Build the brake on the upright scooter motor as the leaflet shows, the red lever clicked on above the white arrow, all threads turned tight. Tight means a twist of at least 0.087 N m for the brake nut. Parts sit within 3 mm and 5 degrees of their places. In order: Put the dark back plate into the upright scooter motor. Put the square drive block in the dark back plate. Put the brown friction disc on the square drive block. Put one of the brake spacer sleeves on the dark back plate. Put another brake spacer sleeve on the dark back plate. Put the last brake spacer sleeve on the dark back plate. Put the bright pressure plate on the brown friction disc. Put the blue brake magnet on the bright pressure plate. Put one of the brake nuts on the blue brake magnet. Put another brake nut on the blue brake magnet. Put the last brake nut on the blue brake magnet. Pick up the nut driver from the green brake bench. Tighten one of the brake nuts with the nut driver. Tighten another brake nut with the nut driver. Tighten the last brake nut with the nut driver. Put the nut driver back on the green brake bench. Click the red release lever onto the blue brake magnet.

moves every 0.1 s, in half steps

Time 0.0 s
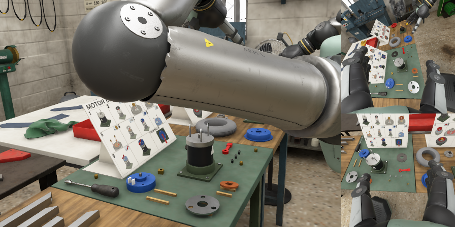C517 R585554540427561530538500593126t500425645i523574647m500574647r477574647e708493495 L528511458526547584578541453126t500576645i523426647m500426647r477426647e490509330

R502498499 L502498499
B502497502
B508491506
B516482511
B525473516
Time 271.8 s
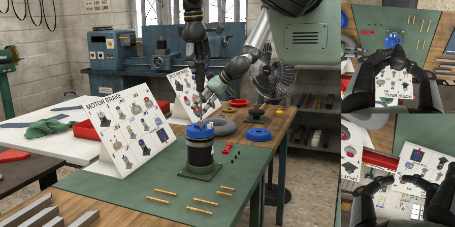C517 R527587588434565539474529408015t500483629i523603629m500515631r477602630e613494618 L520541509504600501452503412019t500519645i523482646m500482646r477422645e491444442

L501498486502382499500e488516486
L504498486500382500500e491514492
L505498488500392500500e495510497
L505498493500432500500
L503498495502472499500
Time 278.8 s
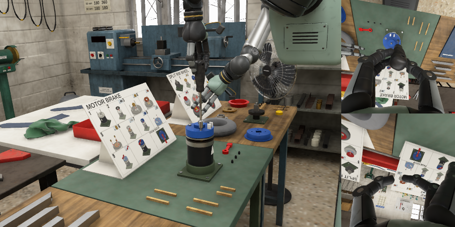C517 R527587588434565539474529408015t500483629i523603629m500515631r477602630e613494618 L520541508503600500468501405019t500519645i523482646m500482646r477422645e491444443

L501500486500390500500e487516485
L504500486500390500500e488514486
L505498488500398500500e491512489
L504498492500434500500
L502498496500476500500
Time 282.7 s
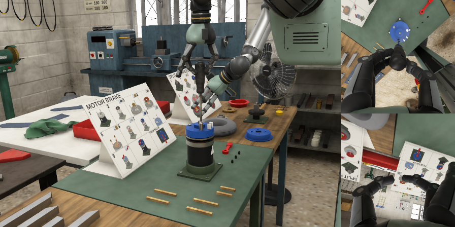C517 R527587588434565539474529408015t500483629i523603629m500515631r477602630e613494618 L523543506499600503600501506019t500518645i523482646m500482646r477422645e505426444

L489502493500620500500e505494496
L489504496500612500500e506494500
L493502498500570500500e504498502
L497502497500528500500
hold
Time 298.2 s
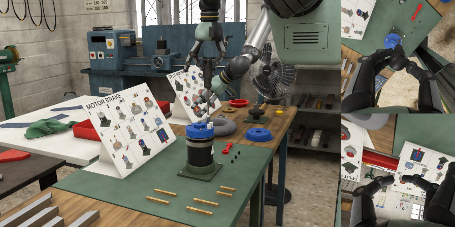C517 R527587588434565539474529408015t500483629i523603629m500515631r477602630e612494618 L531542520497600503600503492019t500518644i523481646m500481646r477422645e522418460

L489500496500612500500e512492498
L490500498500602500500e511494501
L495500497501566502500
L500500497501524502500
L502500496500504500500
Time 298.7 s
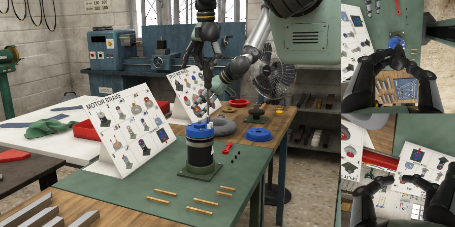C517 R527587588434565539474529408015t500483629i523603629m500515631r477602630e612494618 L529542520499600504577503436019t500518644i523481646m500481646r477422645e525417459

hold
L500500497
L500492497
L503486497500492500500
L507488496500450500500
L509494495500406500500
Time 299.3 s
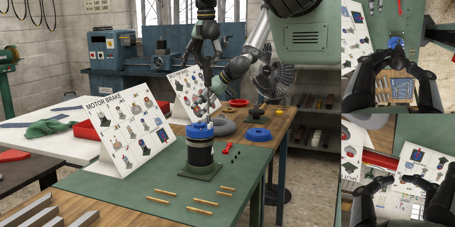C517 R527587588434565539474529408015t500483629i523603629m500515631r477602630e612494618 L529540520499600504587503450019t500518644i523481646m500481646r477422645e524416458

L512498495500390500500e487510506
L512498498500384500500e491512511
L511498501500382500500e488514513
L510498502502386499500e483518514
L508498504500386500500e482518516
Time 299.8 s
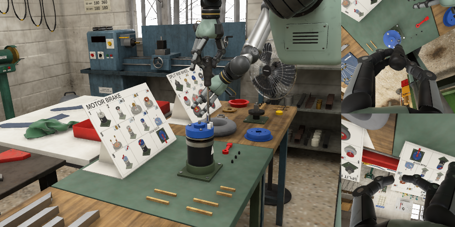C517 R527587588434565539474529408015t500483629i523603629m500515631r477602630e613494618 L532540520496600501591503542019t500518644i523481646m500481646r477422645e521420460

L507500505500382500500e480522517
L504500507500384500500e480524517
L502498509500382500500e478524514
L501498507500384500500e476526512
L498498507500384500500
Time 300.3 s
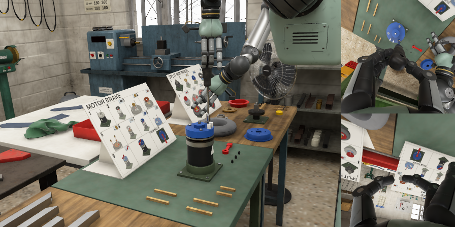C517 R527587588434565539474529408015t500483629i523603629m500515631r477602630e613494618 L533540523498600496492503600019t500518644i523481646m500481646r477422645e515426463

L495498504500386500500
L494498505501382502500e471526503
L491500502501382502500e472526501
L490498501500382500500e471528496
L490498498500384500500e469528492
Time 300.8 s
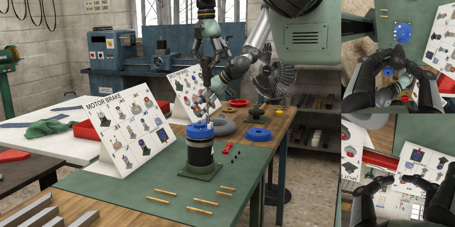C517 R527587588434565539474529408015t500483629i523603629m500515631r477602630e613494618 L531540525502600496408503538019t500518644i523481646m500481646r477422645e506433463

L492498496500384500500e468528490
L492498494500384500500e468528488
L492498491500384500500e471526485
L494500487500382500500e473526484
L495498488500384500500e474524485
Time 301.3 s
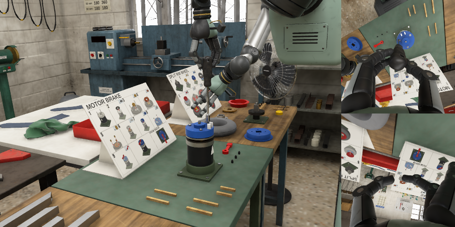C517 R527587588434565539474529408015t500483629i523603629m500515631r477602630e613494618 L528540524504600500424503435019t500518644i523481646m500481646r477422645e498441459

L497498487500384500500e477522485
L498498486500382500500e480522486
L503500485500384500500e484520490
L505498488500392500500e486516493
L505498490502434499500e493510498
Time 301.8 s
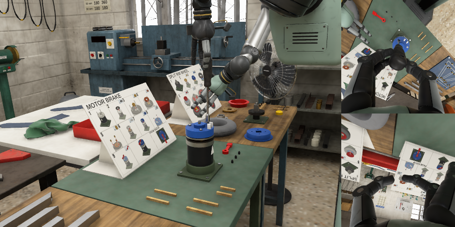C517 R527587588434565539474529408015t500483629i523603629m500515631r477602630e613494618 L528540521502600503521503402019t500518644i523481646m500481646r477422645e494446456

L503498495500476500500
L500498497500496500500
hold
hold
L502506496
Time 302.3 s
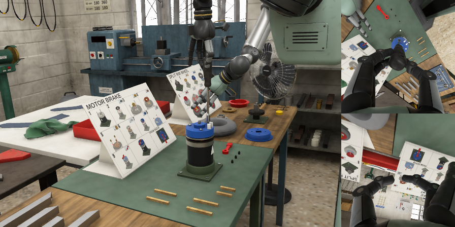C517 R527587588434565539474529408015t500483629i523603629m500515631r477602630e613494618 L528540521502600503531503405019t500518644i523481646m500481646r477422645e493446456

L500514497503508500500i500524490
L498512501503550500500
L497504505500594500500
L499504508500616500500e515484511
L502504509500618500500
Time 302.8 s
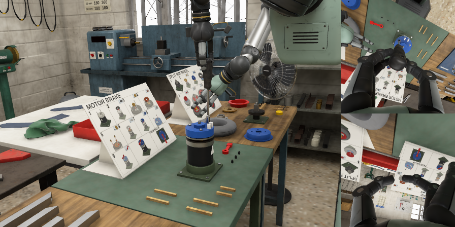C517 R527587588434565539474529408015t500483629i523603629m500515631r477602630e612494618 L527542522504600503484504401019t500518644i523481646m500481646r477422645e494445457

L505504506501620502500
L507504505501620502500e524478522
L508504504500618500500e531474524
L510504502500622500500e532474525
L513504500500622500500e532476522
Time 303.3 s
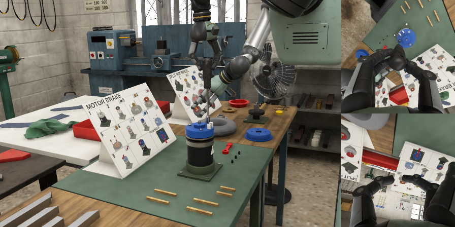C517 R527587588434565539474529408015t500483629i523603629m500515631r477602630e613494618 L529542525505600498402504481019t500518644i523481646m500481646r477422645e501438461

L514504498500622500500e534474521
L512502495501622502500e534474518
L512502492501620502500e533474514
L509504489500620500500e532474510
L510504487500620500500e534474506
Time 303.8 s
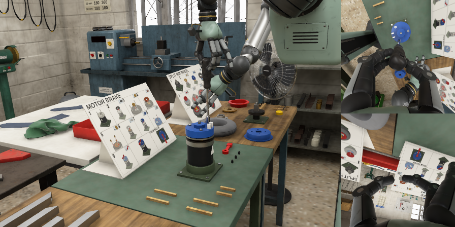C517 R527587588434565539474529408015t500483629i523603629m500515631r477602630e612494618 L532542525500600495433504574019t500518644i523481646m500481646r477422645e510430465

L508502485500618500500e531474503
L505502485500618500500e528476499
L503502485500622500500e527476495
L500502484500622500500e525478492
L497502484500622500500e521480490
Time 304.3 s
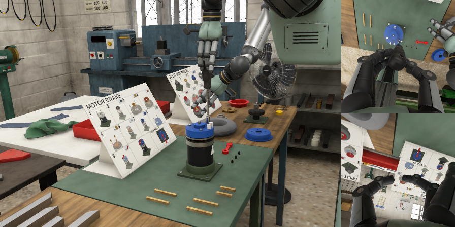C517 R527587588434565539474529408015t500483629i523603629m500515631r477602630e612494618 L533542522495600498546504588019t500518644i523481646m500481646r477422645e518423463

L496502485500620500500e518482490
L492502488500620500500e517484489
L491502489500620500500e515488490
L491502492501620502500e513488491
L489502493501620502500e512490495
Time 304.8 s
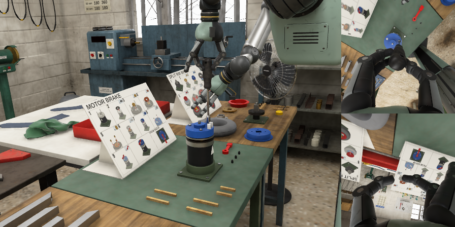C517 R527587588434565539474529408015t500483629i523603629m500515631r477602630e613494618 L531542520496600503600504508019t500518644i523481646m500481646r477422645e523418460

L489502496500622500500e512492498
L489502499500614500500
L494502500500572500500
Lt500475488i500525489
hold
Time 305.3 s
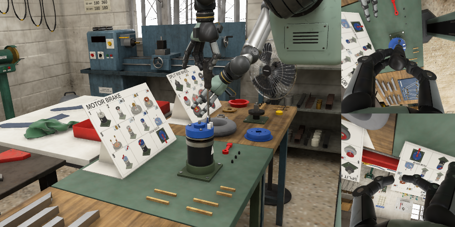C517 R527587588434565539474529408015t500483629i523603629m500515631r477602630e612494618 L529542520500600505570503429019t500518644i523481646m500481646r477422645e525417459

hold
L500494494
L502488496501494502500
L505488496501454502500
L510494494500412500500
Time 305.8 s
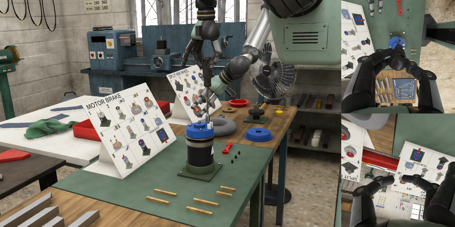C517 R527587588434565539474529408015t500483629i523603629m500515631r477602630e613494618 L529540520498600505585504448019t500518644i523481646m500481646r477422645e525416458

L513498494499392498500e491510508
L510498497500388500500e492510512
L510498499500386500500e488512513
L511498501502386499500e485516516
L511500504500388500500e485518516
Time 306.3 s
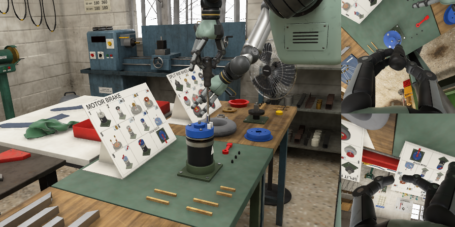C517 R527587588434565539474529408015t500483629i523603629m500515631r477602630e612494618 L532541520495600501588504548019t500518644i523481646m500481646r477422645e522419460

L508498506500390500500e483520517
L505498506500386500500e480522517
L504498507500388500500e479522515
L502500506500390500500e478524514
L500498506500388500500
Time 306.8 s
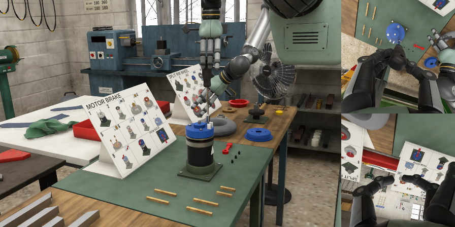C517 R527587588434565539474529408015t500483629i523603629m500515631r477602630e613494618 L533541523497600496501504600019t500518644i523481646m500481646r477422645e516425464

L497498505500386500500
L494498505500388500500e473526505
L495498504500388500500e473526502
L494498502500388500500
L492500499500388500500e469530495
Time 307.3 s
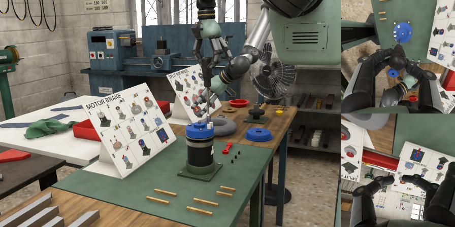C517 R527587588434565539474529408015t500483629i523603629m500515631r477602630e612494618 L531540525502600495414504550019t500518644i523481646m500481646r477422645e508432464

L490500498500388500500
L489498496500386500500
L490498495500388500500e470526486
L492498491500388500500e474522485
L494498490500388500500e474524485
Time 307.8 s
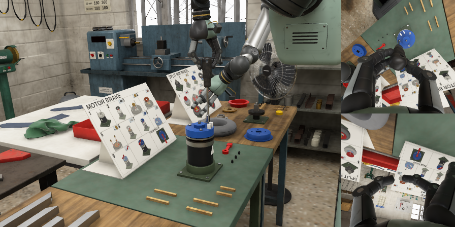C517 R527587588434565539474529408015t500483629i523603629m500515631r477602630e613494618 L528541524505600499414504449019t500518644i523481646m500481646r477422645e499439460

L495498488500390500500e476524484
L497498487500386500500e477524485
L498498486500386500500e481522487
L501498486500386500500e484520490
L504498486500390500500e488518495
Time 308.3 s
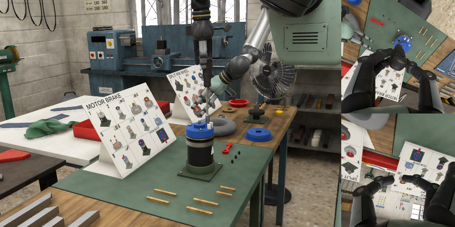C517 R527587588434565539474529408015t500483629i523603629m500515631r477602630e613494618 L527540522503600504502504400019t500518644i523481646m500481646r477422645e494445456

L507498486500394500500e490514498
L505498490500434500500e494508500
L502498496500476500500e497504500
hold
hold
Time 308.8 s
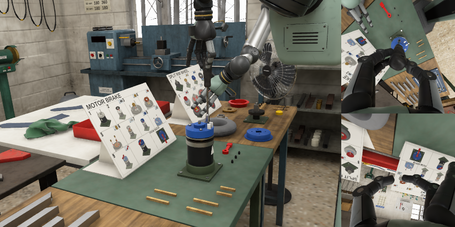C517 R527587588434565539474529408015t500483629i523603629m500515631r477602630e613494618 L528540521501600504541504409019t500518644i523481646m500481646r477422645e493447455

L502506496
L505514496502508499500
L503510500502548499500
L497504503500590500500e507490505
L497504505500608500500
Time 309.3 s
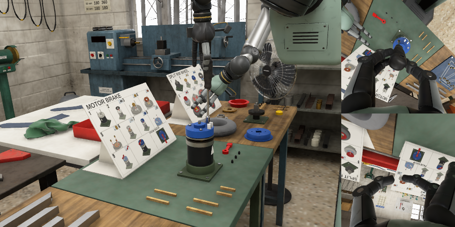C517 R527587588434565539474529408015t500483629i523603629m500515631r477602630e613494618 L528542522503600504498504400019t500518644i523481646m500481646r477422645e493447456

L501504507500614500500
L504504507500614500500e520482517
L505504506501616502500e524476519
L507504505501614502500e524480522
L510504502500616500500e526480525
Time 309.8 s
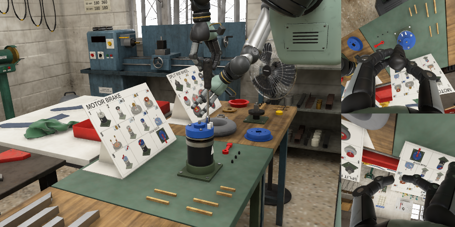C517 R527587588434565539474529408015t500483629i523603629m500515631r477602630e613494618 L529542525505600499412504452019t500518644i523481646m500481646r477422645e498441460

L511504501500614500500e528478524
L511504501500616500500e531476524
L512504498500612500500e532476520
L512504495500612500500e531476515
L511504491500614500500e530476514
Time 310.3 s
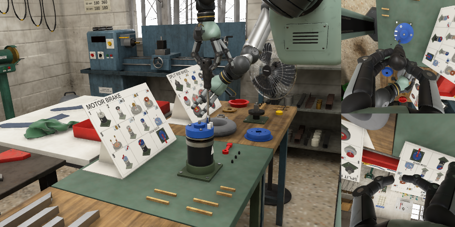C517 R527587588434565539474529408015t500483629i523603629m500515631r477602630e612494618 L531542525502600495410504544019t500518644i523481646m500481646r477422645e507434464

L511504488500616500500e530476511
L510504487500612500500e532476507
L507504486500614500500e531476503
L505504485500614500500e527478501
L503504485500614500500e524478498
